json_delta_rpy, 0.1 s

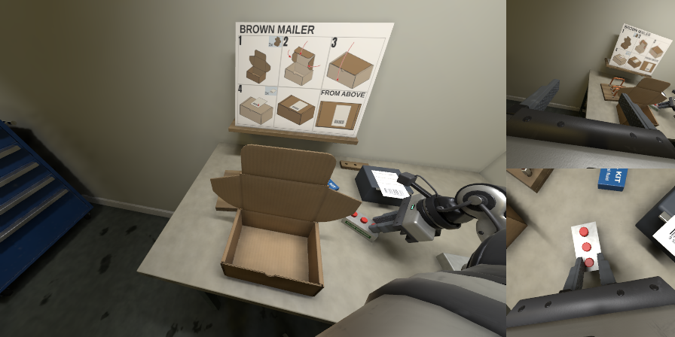R 215 -438 46, 41 17 -90, 40 -92 0, 25. L 313 294 377, 77 -56 -30, -58 -81 4, 110. Base. Head -22 42. Camera 117 -31 470, 69 -28 -67, -37 -93 0

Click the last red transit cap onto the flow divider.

{"right": {"position": {"x": -3.4, "y": -1.7, "z": 10.0}, "rotation": {"roll": -0.1, "pitch": 0.6, "yaw": 0.0}, "grip": 0.50}}
